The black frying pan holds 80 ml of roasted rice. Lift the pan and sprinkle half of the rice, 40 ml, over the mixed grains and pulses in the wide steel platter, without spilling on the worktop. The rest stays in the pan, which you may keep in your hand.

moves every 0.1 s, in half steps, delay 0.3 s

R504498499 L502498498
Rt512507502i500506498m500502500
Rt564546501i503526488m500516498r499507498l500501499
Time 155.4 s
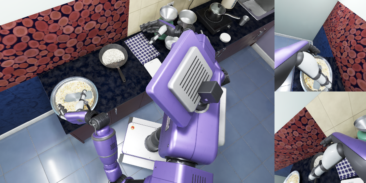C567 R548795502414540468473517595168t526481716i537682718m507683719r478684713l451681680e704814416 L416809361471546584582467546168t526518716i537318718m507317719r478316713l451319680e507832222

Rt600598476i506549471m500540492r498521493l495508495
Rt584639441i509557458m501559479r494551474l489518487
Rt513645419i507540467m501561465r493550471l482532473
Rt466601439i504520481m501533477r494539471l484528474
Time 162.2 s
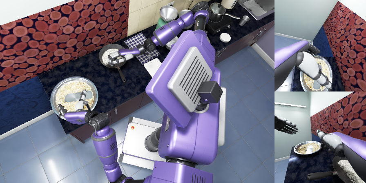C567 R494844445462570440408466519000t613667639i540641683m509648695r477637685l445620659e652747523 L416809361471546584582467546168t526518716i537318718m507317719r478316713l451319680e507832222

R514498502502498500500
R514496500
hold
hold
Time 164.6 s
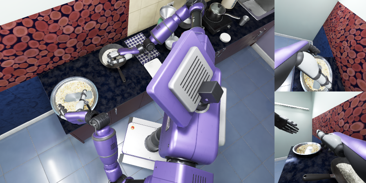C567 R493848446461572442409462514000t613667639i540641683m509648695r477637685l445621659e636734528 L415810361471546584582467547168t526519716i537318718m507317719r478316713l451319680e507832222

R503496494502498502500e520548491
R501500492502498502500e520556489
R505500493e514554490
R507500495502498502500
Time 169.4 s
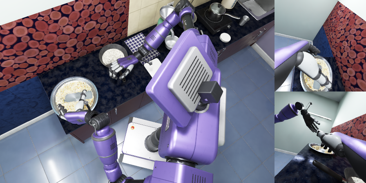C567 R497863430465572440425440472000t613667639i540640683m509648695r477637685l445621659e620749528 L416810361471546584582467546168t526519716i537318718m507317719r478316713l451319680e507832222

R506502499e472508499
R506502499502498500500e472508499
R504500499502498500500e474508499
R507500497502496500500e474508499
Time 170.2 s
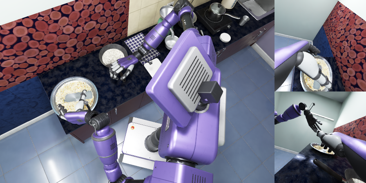C567 R498864430467573440427440468000t613667639i540640683m509648695r477637685l445621659e618747528 L416809361471546584582467546168t526519716i537318718m507317719r478316713l451319680e507832222

hold
hold
hold
hold
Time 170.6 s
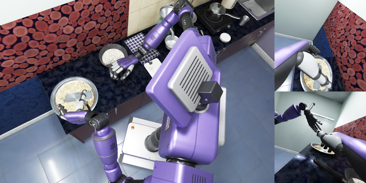C567 R498864430467573440427440468000t613667639i540640683m509648695r477637685l445621659e618748528 L416810361471546584582467546168t526519716i537318718m507317719r478316713l451319680e507832222

R504498499
R506498499
hold
R504498499
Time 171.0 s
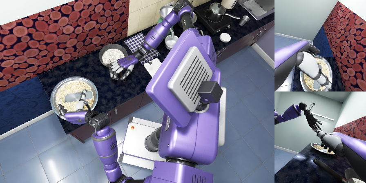C567 R498864430467573440427440468000t613667639i540640683m509648695r477637685l445621659e618747528 L416810361471546584582467546168t526519716i537318718m507317719r478316713l451319680e507832222

hold
R502500498
R504524501
R506554501
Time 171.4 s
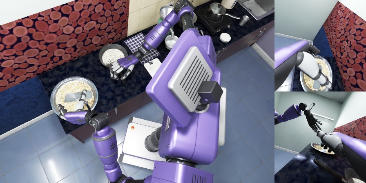C567 R499864430467573440427440468000t613667639i540640683m509648695r477637685l445621659e619747529 L416810361471546584582467546168t526519716i537318718m507317719r478316713l451319680e507832222

R508572503
R505574505e441548489
R506564503502500500500
R506554499
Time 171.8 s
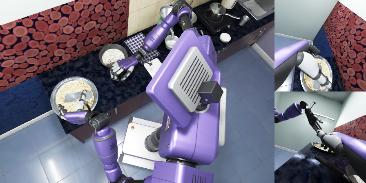C567 R499873430467573440427440468000t613667639i540640683m509648695r477637685l445621659e614753528 L416810361471546584582467546168t526519716i537318718m507317719r478316713l451319680e507832222

R508542499
R508534501
R510526502
R516524503
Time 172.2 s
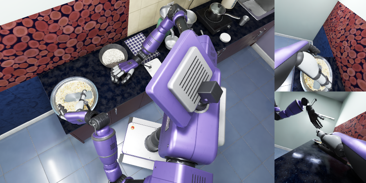C567 R500885431466572439427439468000t613667639i540640683m509648695r477637685l445621659e608760526 L416809361471546584582467546168t526519716i537318718m507317719r478316713l451319680e507832222

R523514508502500498500
R527504511
R521500508
hold
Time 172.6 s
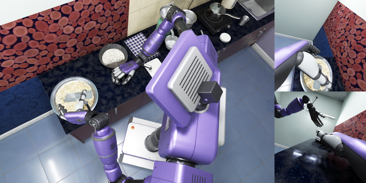C567 R503891432467573440427440467000t613667639i540640683m509648695r477637685l445621659e608762525 L416810361471546584582467546168t526519716i537318718m507317719r478316713l451319680e507832222

hold
hold
Ri500488494m500486494r500487494l501489495
Ri499478488m500474486r501476487l502481488
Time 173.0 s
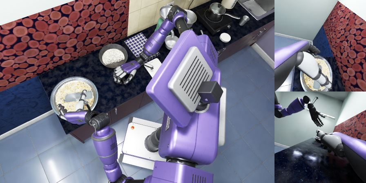C567 R505891433467573440427440467000t613667639i540640683m509648695r477637685l445621659e609762525 L416810361471546584582467546168t526519716i537318718m507317719r478316713l451319680e507832222

Ri499478487m500476486r501477486l502482488
Ri499481485m500479484r501480484l502485486
Ri500484484m500482482r501483482l502487485
Ri500486483m500484481r500486482l501489485
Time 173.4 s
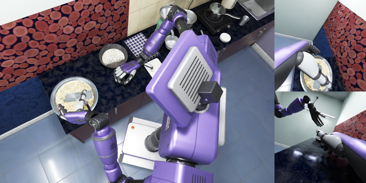C567 R505891433467573440427440467000t613667639i539619672m509623682r478614672l447602648e609761525 L416809361471546584582467546168t526519716i537318718m507317719r478316713l451319680e507832222

Ri500500501m500487480r500489481l501492484
Rm500488480r500490481l501493484
Rm500488479r500489480l500500501
Rm500488479r500490479
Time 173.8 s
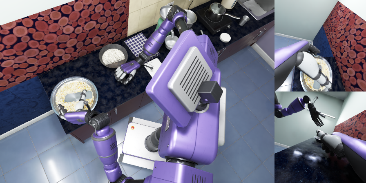C567 R505891433467573440427441467000t613667639i539603655m509602657r479595648l448588628e609761525 L416809361471546584582467546168t526519716i537318718m507317719r478316713l451319680e507832222

Rm500490478r500492479
Rt499501500i500498497m500500501r500500501l500500499
Rt496502500i500497497m500501501r500500501l500499499
Rt494503499i500497496m500501500r500500501l500499498
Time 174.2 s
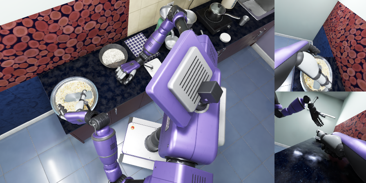C567 R505891433467573440427440467000t613667639i539608662m509586628r479581620l449587629e609761525 L416809361471546584582467546168t526519716i537318718m507317719r478316713l451319680e507832222

Rt492504499i500496496m500500499r500500499l500499498
Rt491504499i500497496m500500499r500501500
Rt491504498i500497497m500500498r500500498
Rt493503498r500499498
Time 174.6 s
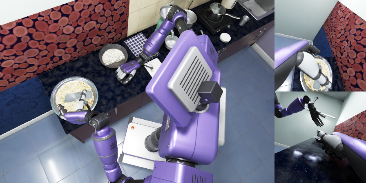C567 R505891433467573440427440467000t606670638i539604657m509587628r479581621l449586626e609761525 L416810361471546584582467546168t526519716i537318718m507317719r478316713l451319680e507832222

Rt495502499i500499499
Ri500499499m500500499r500500499
Rt498500500m500500499
Ri500499499
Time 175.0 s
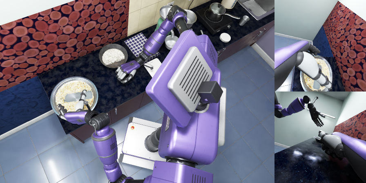C567 R505891433467573440427440467000t596675636i539601654m509587627r479581620l449586625e609762525 L416809361471546584582467546168t526519716i537318718m507317719r478316713l451319680e507832222

R500498498i500499499m500500499r500500499
Ri500499499m500500499
R500498498i500499499m500500499r500500499
R500498498i500499499m500500499r500500499
R498498498i500499499m500500499
R496500497i500499499m500500499r500500499
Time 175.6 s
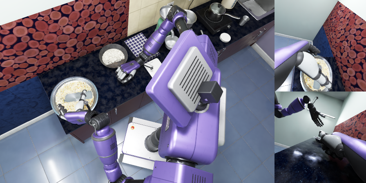C567 R505891433467573440427440467000t595675636i539600653m509586625r479581618l449586625e609762525 L416810361471546584582467546168t526519716i537318718m507317719r478316713l451319680e507832222

R494500497i500499499m500500499
R495500495i500499499m500500499r500500499
R496500497i500499499m500500499
R496500497i500499499m500500499r500500499
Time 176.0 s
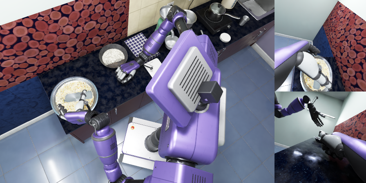C567 R504891433467573440427440467000t595675636i539599651m509586624r479581617l449586625e608762525 L416809361471546584582467546168t526519716i537318718m507317719r478316713l451319680e507832222

R498500498i500499499m500500499
Ri500499499m500500499r500500499
Ri500499499m500500499
Ri500499499m500500499r500500499
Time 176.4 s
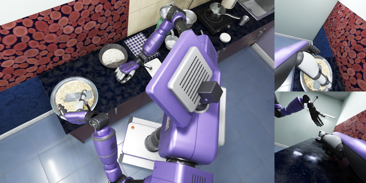C567 R502891432467573440427440467000t595675636i539597650m509586623r479581616l449586625e607763525 L416809361471546584582467546168t526519716i537318718m507317719r478316713l451319680e507832222

Ri500499499
Ri500499499m500500499r500500499
R500494498i500499499
R497486495502502502500i500499499m500500499r500500499
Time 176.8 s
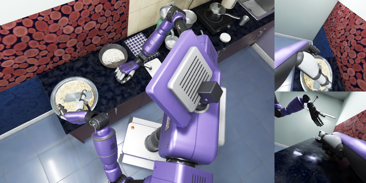C567 R502891432467573440427440467000t595675636i539596649m509585623r479581615l449586625e607763525 L416809361471546584582467546168t526519716i537318718m507317719r478316713l451319680e507832222

R493474493503502507500i500499498m500501501r500500501l500500499
R492464490504504509500m500501501
R488452490505508515500i500499497
R486444485507510519500i500499497l500499499
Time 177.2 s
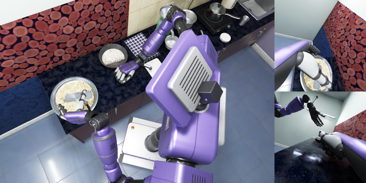C567 R501890432466573441427440468000t595675636i539595648m509585622r479581614l449586625e609762525 L416810361471546584582467546168t526519716i537318718m507317719r478316713l451319680e507832222

R486438485510512524500i500499497
R485434483513512529500i500499497e504502499
R483438483517510529500t501500500i500499497l500500498
R484442487519510528500t505498501m500499496r500501497l500500496
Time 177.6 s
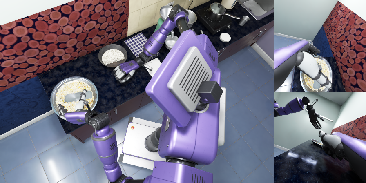C567 R497880430455571446431434471000t595675636i539595644m509586623r479581616l449584626e615760526 L416810361471546584582467546168t526519716i537318718m507317719r478316713l451319680e507832222

R490452490518508524500t510496502i500499497
R495466493517506519500t512495503m500500497l500500496
R496480497516504513500t511495502i500499497m500500497r500500498l500500497
R500490498t501500500i500499497r500500498l500500497
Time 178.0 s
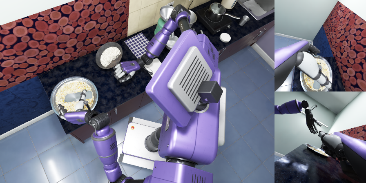C567 R493868427439564453440424474000t600673637i539595642m509585620r479582614l450581625e617760526 L416810361471546584582467546168t526519716i537318718m507317719r478316713l451319680e507832222

Rt493503499m500500497r500500498
Rt491504498i500499497m500500497r500500498l499500497
Rt492504498i500499497r500500498
Rt493503499m500500497r500500498
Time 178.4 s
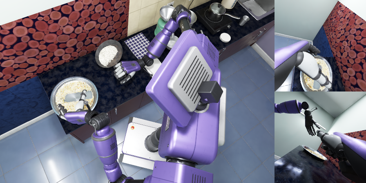C567 R491865427435562456443422475000t609669639i539594638m509585617r479582611l450579623e617760526 L416810361471546584582467546168t526519716i537318718m507317719r478316713l451319680e507832222

Rt499501500i500499497r500500498l500500497
R500496500515500505500t505498501m500500497r500500498
R500496502t510496502i500499497r500500498l500500497
Rt509495502i500499497m500500497r500500498l500500497
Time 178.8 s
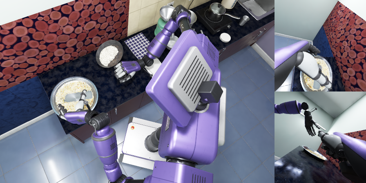C567 R491865427435561455444421475000t601673637i539594636m509585613r479581609l450577622e617761526 L416810361471546584582467546168t526519716i537318718m507317719r478316713l451319680e507832222

R502494500519500505500r500500498
Rt501499500i500499497m500501498r500500498l500500497
R504494499521500506500t493503499m500501497r500500498l499500497
Rt490505498i500499497
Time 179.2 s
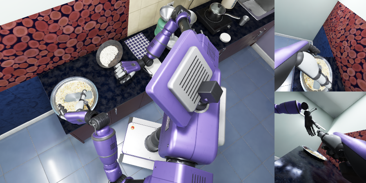C567 R491865427434561455444421475000t611668639i539594632m509585610r479580607l451575620e617761525 L416810361471546584582467546168t526519716i537318718m507317719r478316713l451319680e507832222

R504494501520500504500t490505498m500501497r500500498l499500497
Rt492504498i500499497m500501497l500501497
R502496500517500505500t495502499m500501497r500500498l500501497
Rt501500500i500499497m500501497r500500498l499501497
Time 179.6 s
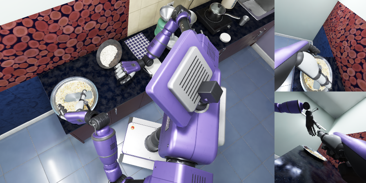C567 R491865427434562457445421472000t604671638i539593629m509584608r479579605l451573619e617760526 L416810361471546584582467546168t526519716i537318718m507317719r478316713l451319680e507832222

Rt507497502m500501497
Rt511495502i500500497m500501497r500501498l499501497
R504494501m500501497l500501497
Ri500500498m500501497r500501498
